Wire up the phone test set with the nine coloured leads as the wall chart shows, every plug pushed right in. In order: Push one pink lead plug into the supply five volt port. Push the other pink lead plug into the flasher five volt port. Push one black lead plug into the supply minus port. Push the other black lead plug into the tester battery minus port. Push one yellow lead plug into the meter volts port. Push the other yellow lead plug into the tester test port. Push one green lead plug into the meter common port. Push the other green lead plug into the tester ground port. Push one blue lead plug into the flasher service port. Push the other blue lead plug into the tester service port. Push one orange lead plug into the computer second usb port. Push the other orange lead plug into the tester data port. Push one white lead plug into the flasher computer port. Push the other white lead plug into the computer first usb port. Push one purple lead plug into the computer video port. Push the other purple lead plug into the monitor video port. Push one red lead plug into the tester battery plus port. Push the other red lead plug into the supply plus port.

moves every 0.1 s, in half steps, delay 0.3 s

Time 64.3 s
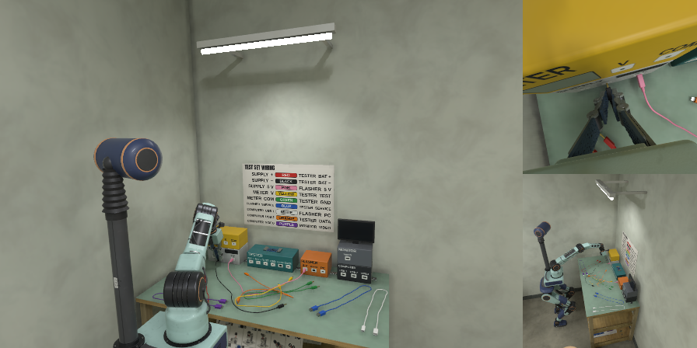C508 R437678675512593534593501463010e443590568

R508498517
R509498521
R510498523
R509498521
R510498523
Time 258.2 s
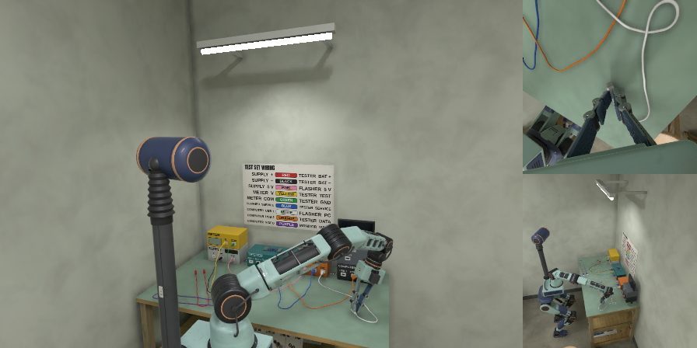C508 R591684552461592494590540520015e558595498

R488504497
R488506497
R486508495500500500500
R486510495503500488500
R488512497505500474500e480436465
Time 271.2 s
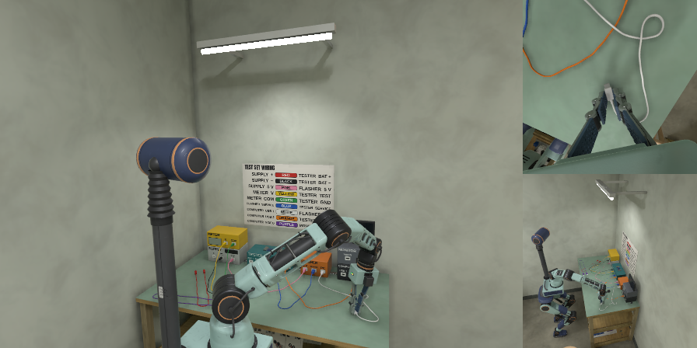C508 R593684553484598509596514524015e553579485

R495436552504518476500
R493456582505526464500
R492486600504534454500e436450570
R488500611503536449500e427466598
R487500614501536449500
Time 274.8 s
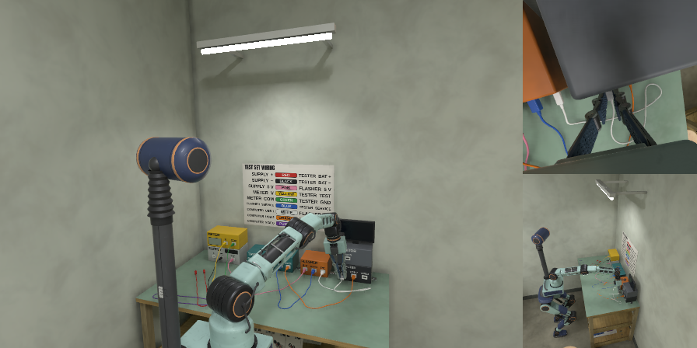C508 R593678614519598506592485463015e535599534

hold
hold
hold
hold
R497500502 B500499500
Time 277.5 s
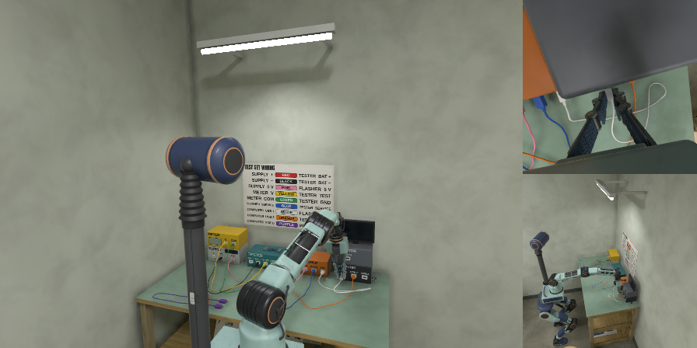C508 R592678614514599508593490463015e551591528

R481500508 B500490500
R485500504 B500491500
R486500505 B500493500
R491500505 B500495500
R492500503 B500497500
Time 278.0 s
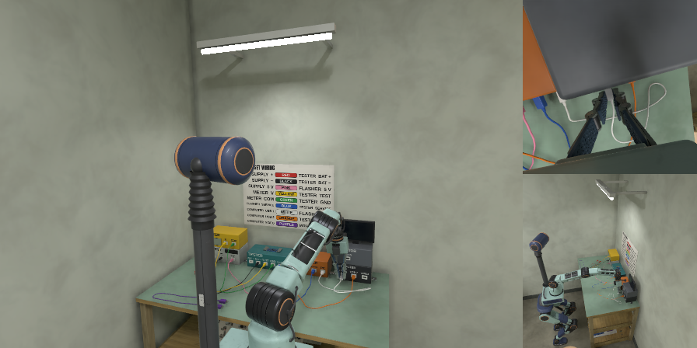C508 R592678614514599508593490463015e555590527

B500498500
hold
R500500500
hold
hold
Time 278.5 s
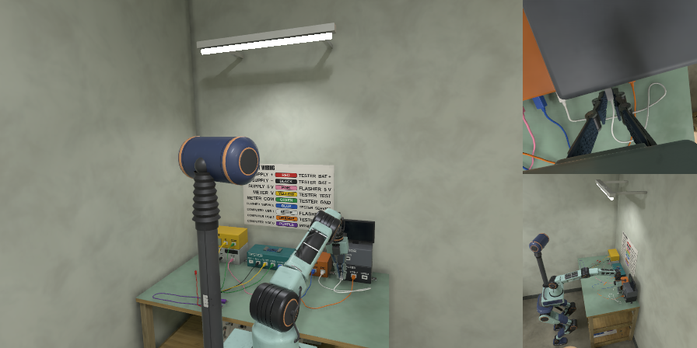C508 R592678614514599508593490464015e556590527

hold
R501500502
R504500505
R506500508
R506500511
R505500509499500498500
R505500509
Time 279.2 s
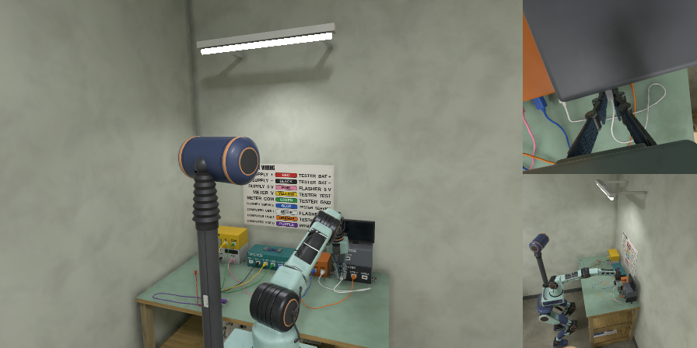C508 R592678614514599508593490463015e556591527

R503500510
R502502509
R502500509
R505500509
R506502511
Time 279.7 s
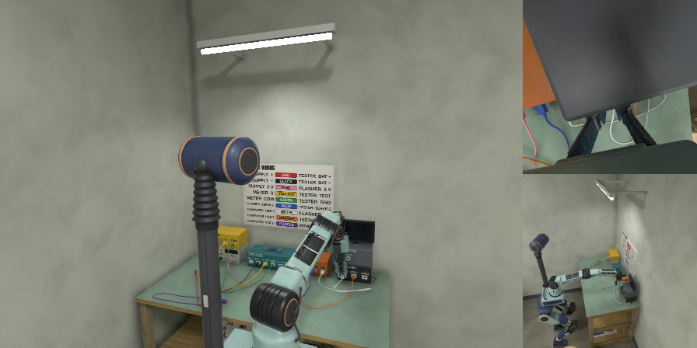C508 R594678617514599507592489463015e555596530

R499502498
hold
hold
hold
hold
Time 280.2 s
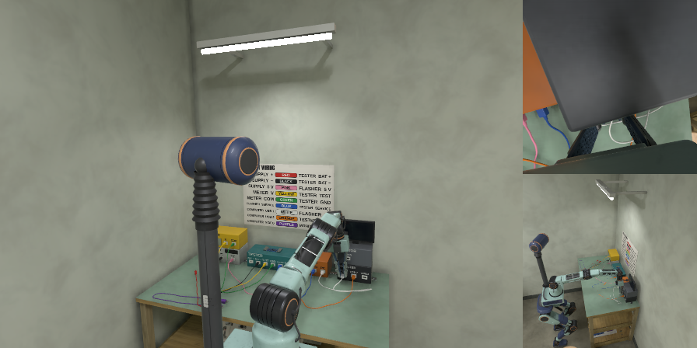C508 R594678617515599507592489463015e555597530

hold
R501500502
R501500504
R502502506
R502502509
R503502510
hold
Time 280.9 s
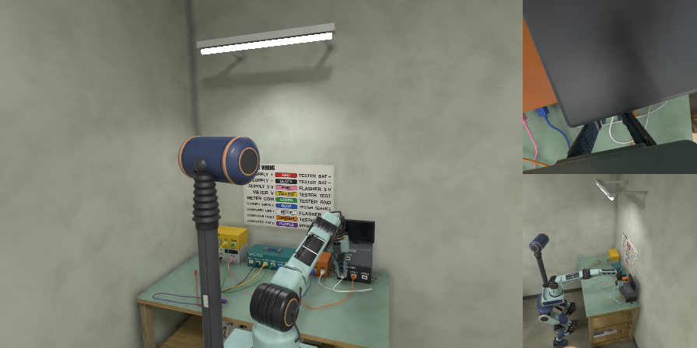C508 R594678617514599507592489463015e554598531

hold
hold
R503502510
R505502516
R506502521
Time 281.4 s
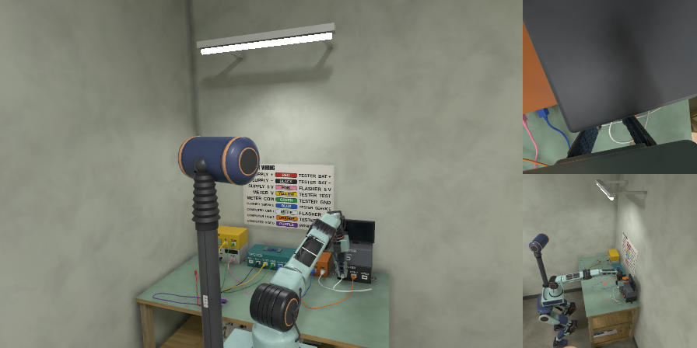C508 R594678618514599506592489463015e554600532

R507502525
R506502521
R508502524
R507502525e476564524
Re481540515
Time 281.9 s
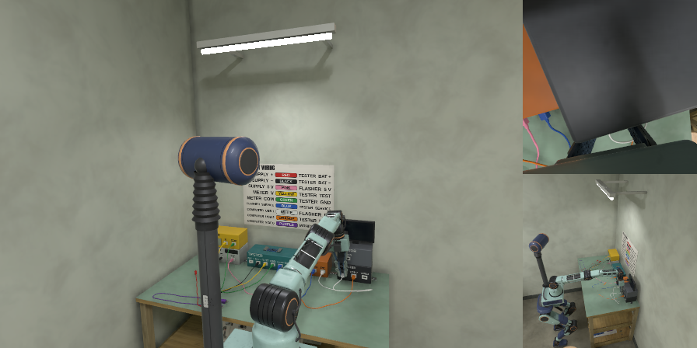C508 R595678619514599505592489463015e552605534

hold
R506500521e506478495
R505500516e521452484
R503500510e527442479
R502500506e522452480
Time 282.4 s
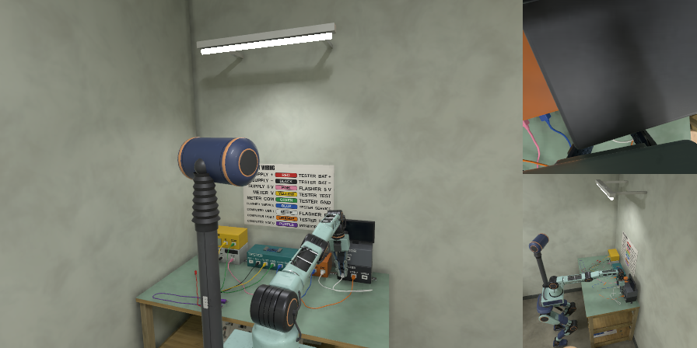C508 R595678620513599504592489463015e548616538

R500500503e515462486
Re508480491
hold
hold
R500500500500500500500
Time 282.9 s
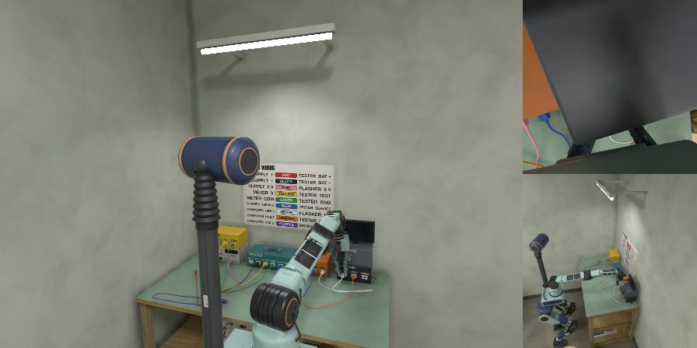C508 R595678620514599506592489463015e553604534

hold
hold
hold
R500500500500500500511
hold
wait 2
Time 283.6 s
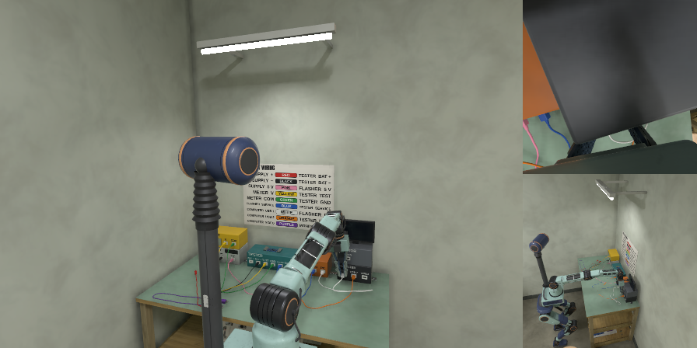C508 R595678620514599506592489463015e553603533

R500498500
R495482491501500502500
R489460476
R480432452503500500500
R467418432502498503503
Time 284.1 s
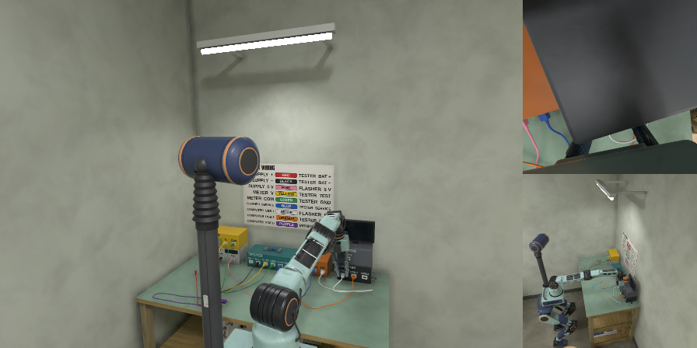C508 R595678620514599506592489463026e553603533

R456410415504498505500
R449416408504500505524
R447418407502500506500
R449420408503500508540e475410403
R449420408503500508540e465418400
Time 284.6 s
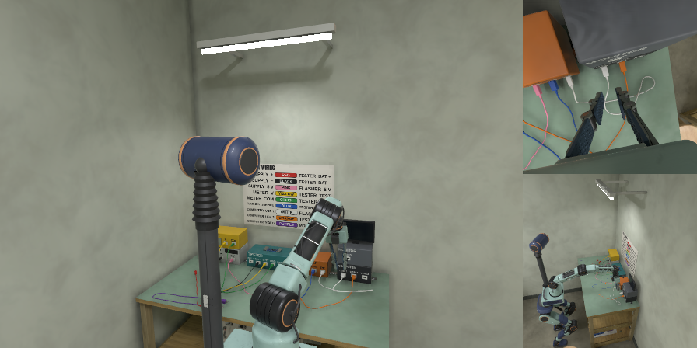C508 R588660606513599510593491464029e556574516

R447418407502500506540e451426404
R448420411502500506540
R450426417503500508540
R462442435501500507535
R474462457
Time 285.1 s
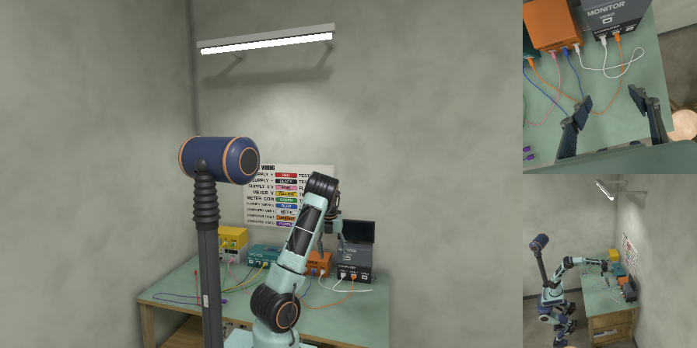C508 R573638581510598515593496464089e545547488

R486482478498498504500
R495492494
hold
hold
hold
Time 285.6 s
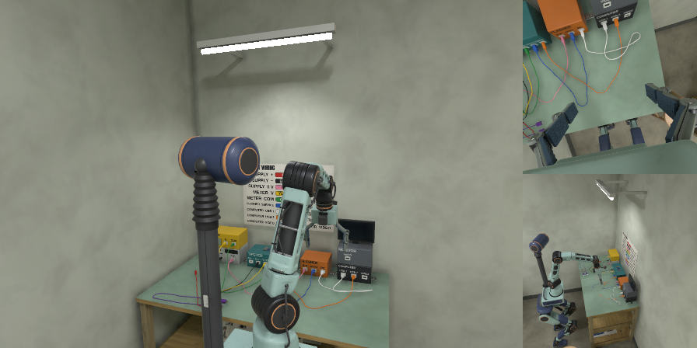C508 R564625565507598517593500464138e530538473

hold
R500502500
R500506500e495500506
R499508498497500500500e490500510
R497506500e486500511
R500506500498500501500e484498512
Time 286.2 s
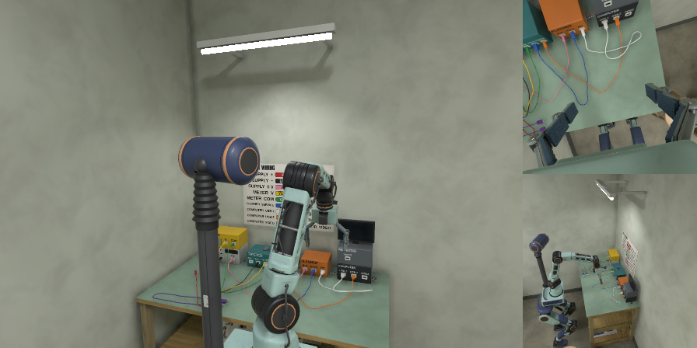C508 R564625565506598517593500464138e530538473

Re481498512
R500502500e480498510
Re479498509
R500496500
R500494500502500499500e481498502
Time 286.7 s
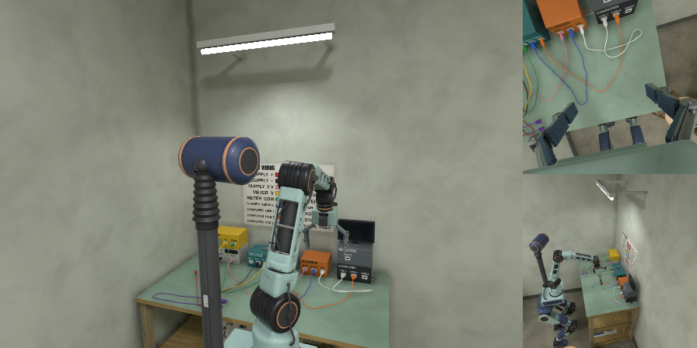C508 R564627565505599515593500464138e525538477

R502492499e478498502
R498492501502500499500e483498501
R503494500502500499500e490498500
Re494498499
hold
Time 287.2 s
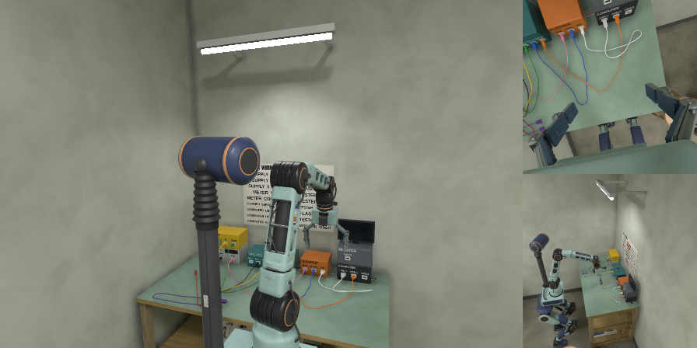C508 R564626565506599516594500465138e521537478

hold
R480508503500508500495
R457516506502518499484
R426526509502528499500
R406534510504536499478
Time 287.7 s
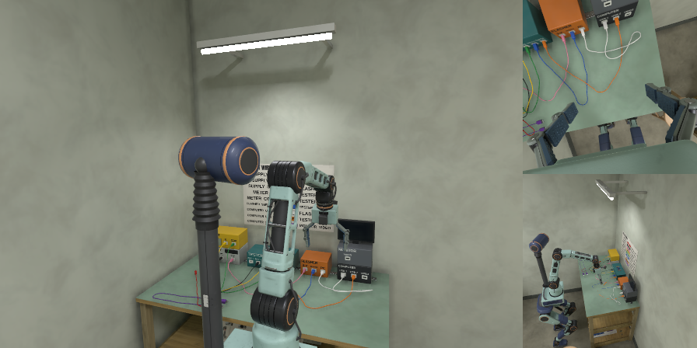C508 R564625565506598516594500465138e520537478

R393542512503540498500
R389542513503542498484
R389542513502544499500
R387542514502544499481
R390542515502544499500
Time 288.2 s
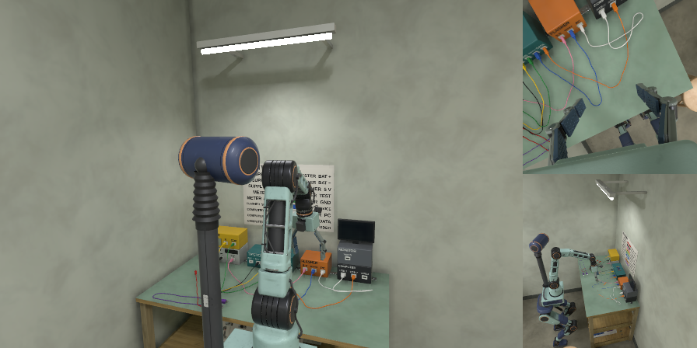C508 R544633568512598516580500440111e515536476

R386544513503544498482
R389542513503544498500
R385544516503544498482
R385544516502544499500
R387544514502544499481
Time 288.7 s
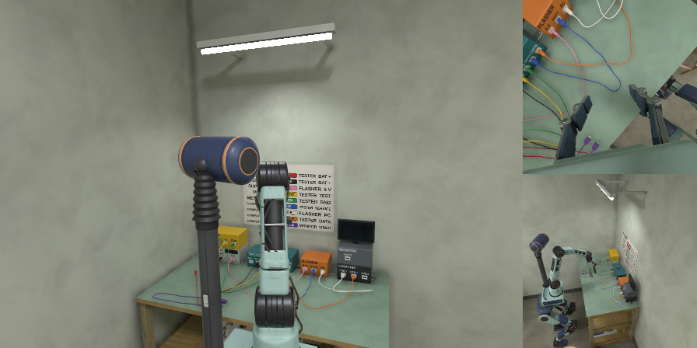C508 R513644572520597511550500413081e509538485

R390542515502544499500
R388544516502544499482
R388544516500542497500
R390544515500542497485
R397550514502540499500
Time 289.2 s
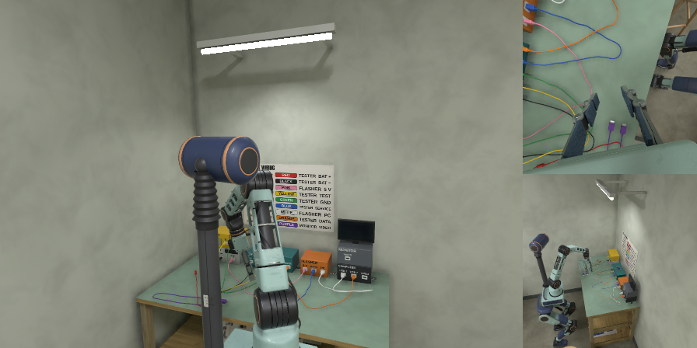C508 R482656576526597502510500401050e496547503

R416552512502534499500
R451548508502520499500
R482542504
R498524501
R500508500501500502500
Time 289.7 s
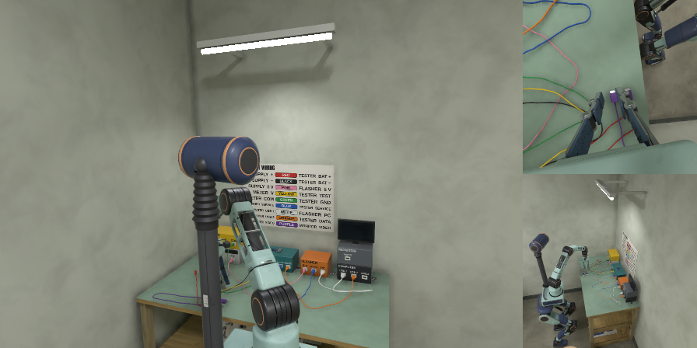C508 R455669580527596492473500404029e478565518

R500500500
hold
hold
hold
R500516500500498500500
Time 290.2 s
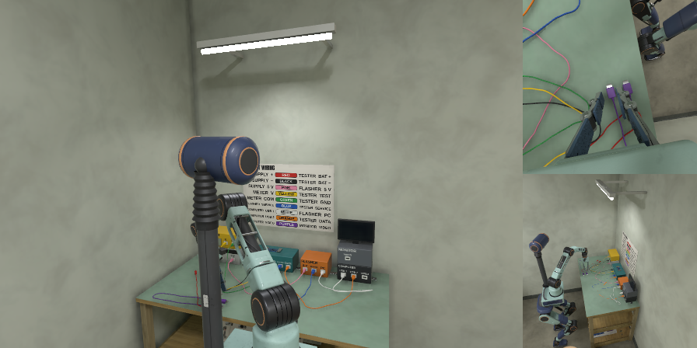C508 R452675580527596491469500405029e475568520

R502530499
R502540499500498500500
R502540499500498500500
R502534499
R500520500
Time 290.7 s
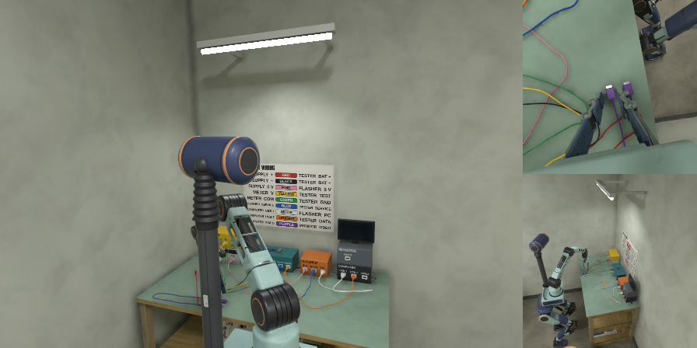C508 R452679580527596492470500404029e475569520

R500508500
R500504500
hold
hold
R498500501
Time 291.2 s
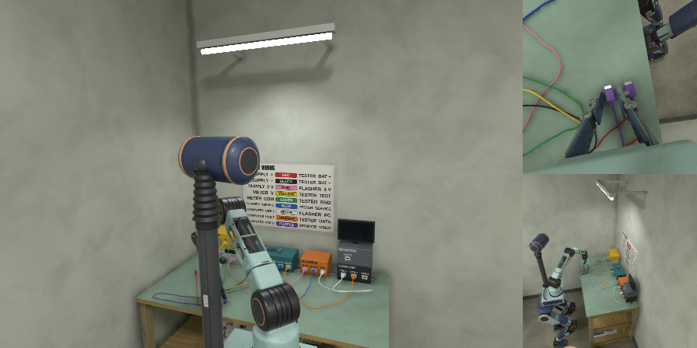C508 R452685580527596492471500404029e473572522

hold
hold
R500500500500500500490
R500500500500500500471
hold
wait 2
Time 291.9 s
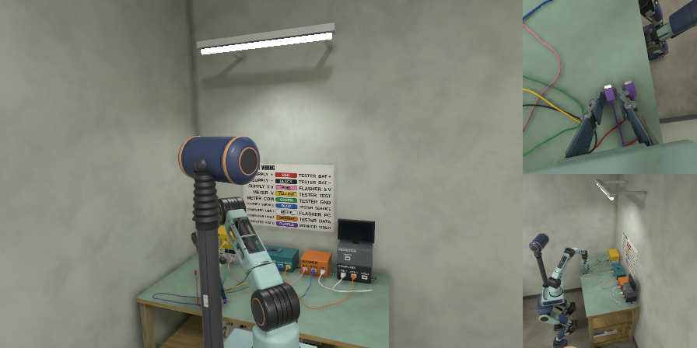C508 R452685580527596492471500404026e473573522

hold
hold
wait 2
Re480500488
Re463500478
Re460502475
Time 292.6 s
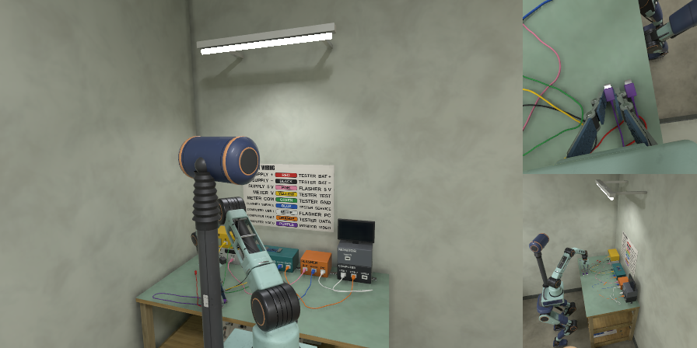C508 R452685580527596492471500404019e473573522

Re462504477
R498498501e462506477
Re462508477
R498494501e466508476
R501474502e484494479
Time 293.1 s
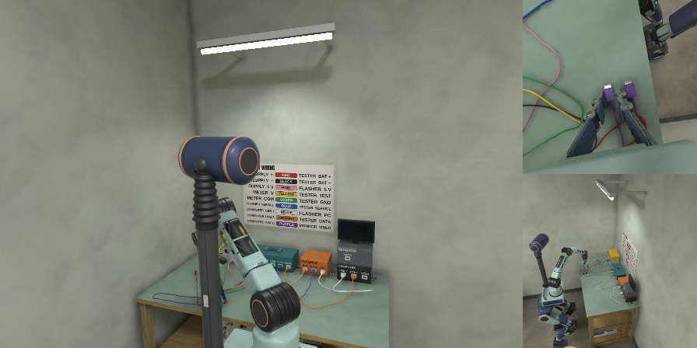C508 R452685580527596492471500404019e465573518

R507448499500498500500e505476481
R525420496500490500500
R546406494500480500500
R573402493500468500500
R593404493499460498500
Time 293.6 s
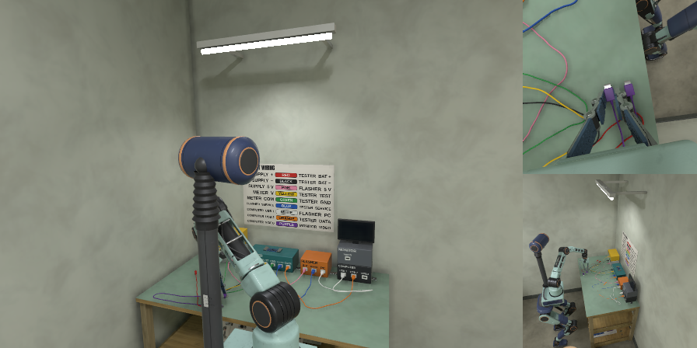C508 R453677580527596492473500404019e460572512

R602406491499456498500
R603406489499454498500
R601408490499456498500
R599408491499458498500
R602406491499458498500
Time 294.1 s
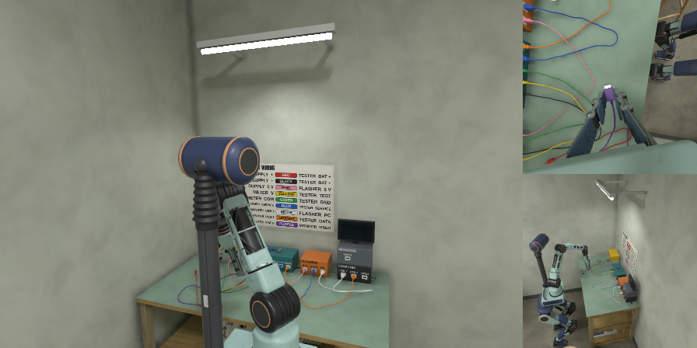C508 R476651578528596503508501400019e476551499

R599406491499458498500
R597404491499460498500
R597402491499462498500
R596400493499464498500
R595402495499464498500
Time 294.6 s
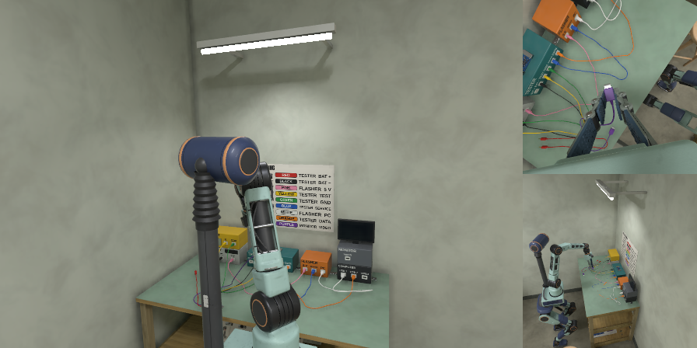C508 R503625575525596514546501411019e496538482

R593402493500466497500
R593398493500466497500
R595396492499466498500
R591398493500468500500
R582398495505472496500
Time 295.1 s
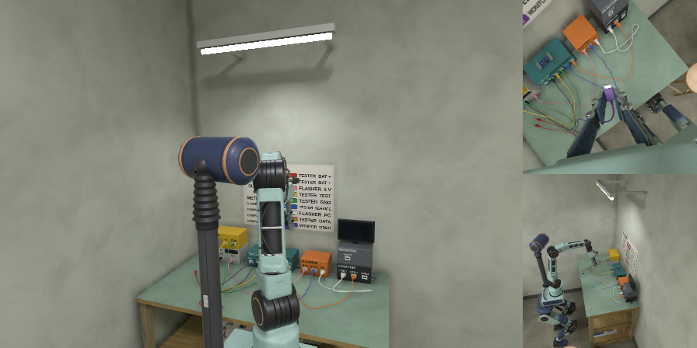C508 R531595573519595523575501434019e509535469

R570394496508476494500
R558388496514480492500
R543386497517484489500
R529386495521490488500
R516388498524494489500
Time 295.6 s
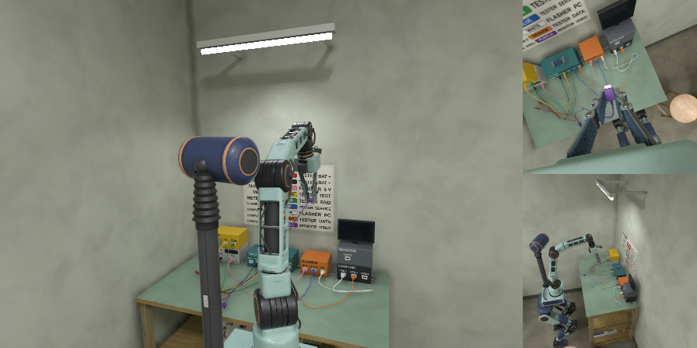C508 R551569571515594530589501454019e511535472

R506392498527496489500
R500392497529498488500
R499394496530500487500
R499400498530502487500
R499400498531500488500
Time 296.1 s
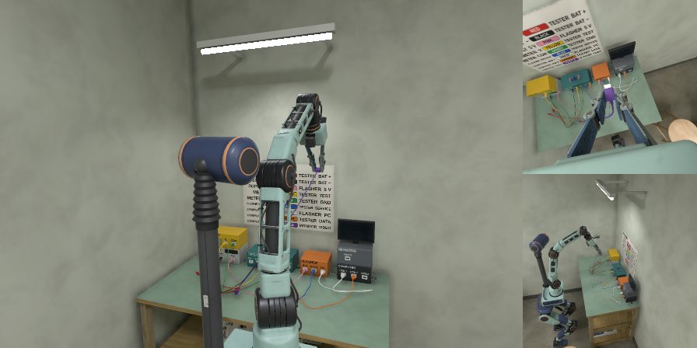C508 R556535569522582553592501461019e512535471

R497402500533500487500
R499404498533500487500
R499408498532500485500
R500408500532500485500
R500410497533500487500
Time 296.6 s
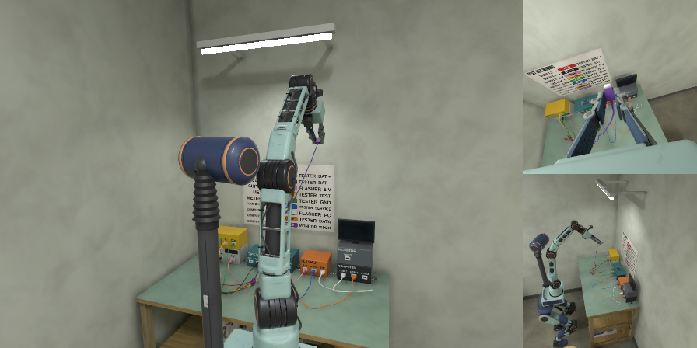C508 R556511568530563572592501461019e512534466

R499410498535500486500
R500414500533500487500
R500432500527500489500
R500452500519500492500e510500480
R500474500
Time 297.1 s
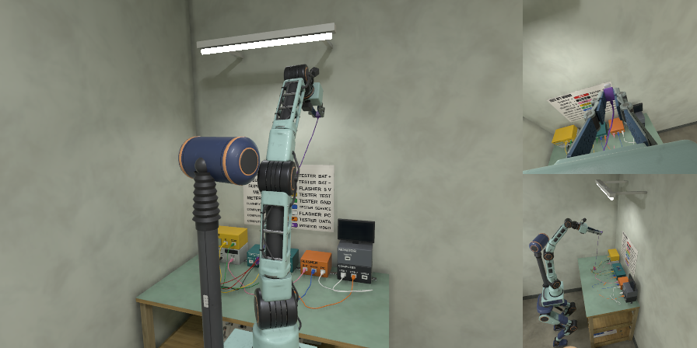C508 R556487568537534586592501461019e513534459

R500492500503500498500
hold
hold
hold
hold
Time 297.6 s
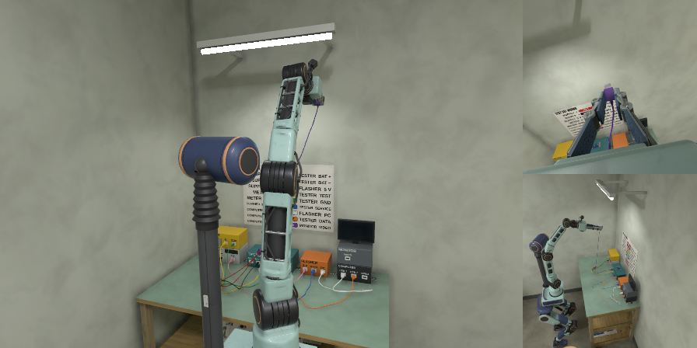C508 R556478568538522590592501461019e514534456

hold
hold
hold
hold
hold
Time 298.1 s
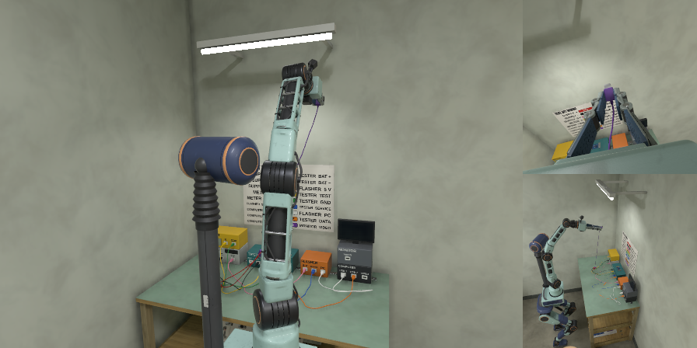C508 R556478567538522590592501461019e514534456

hold
hold
hold
hold
hold
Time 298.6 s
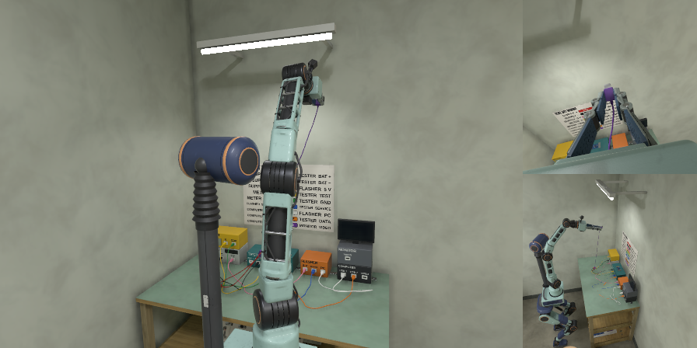C508 R556478567538522590592501461019e514534456

hold
hold
hold
hold
R503542500
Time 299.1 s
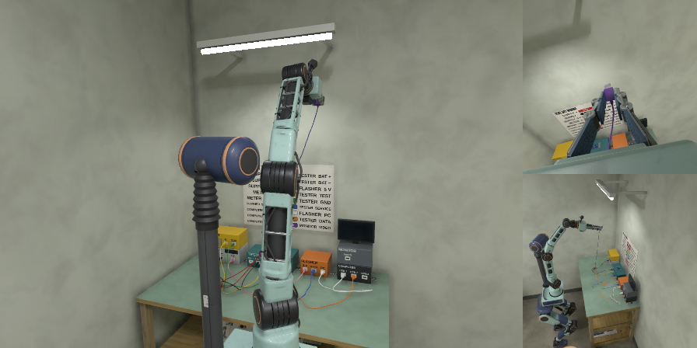C508 R556478567538522590592501461019e514534456

R503584500
R498596497
R496534498
R498454501
R503410500
